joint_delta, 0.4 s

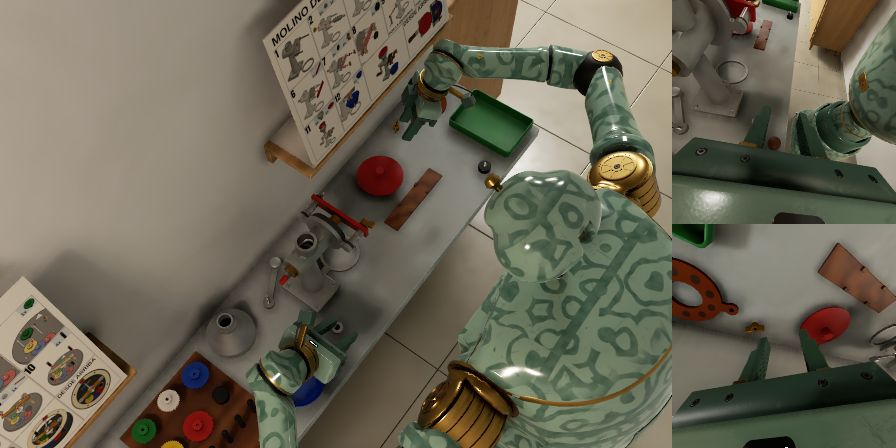R joints 72 58 -66 95 -121 82 148, 563 -294 874, 25 30 -92, -66 75 6, 41. L joints 34 72 -33 128 -86 69 -75, 370 182 934, -1 -79 -61, -100 2 0, 37. Torso joints 269. Base. Camera -13 539 2315, 34 -34 -88, -79 -62 -7

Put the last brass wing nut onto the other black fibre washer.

R547438457399406568577500 B500500500
